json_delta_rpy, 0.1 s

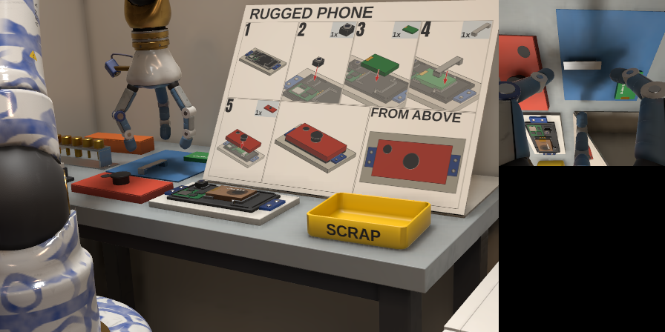R 552 77 61, 1 -1 -100, 72 -69 1, 84, tips 0 -50 147, 44 25 147, -44 25 147. Camera -543 -471 329, 91 33 -26, 32 -94 -6

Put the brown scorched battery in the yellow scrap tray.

{"arm": {"grip": 0.80, "thumb": {"thumb_x": 0.0, "thumb_y": -10.9, "thumb_z": 0.1}, "index": {"index_x": 9.2, "index_y": 5.1, "index_z": 0.1}, "middle": {"middle_x": -9.3, "middle_y": 5.7, "middle_z": 0.1}}}
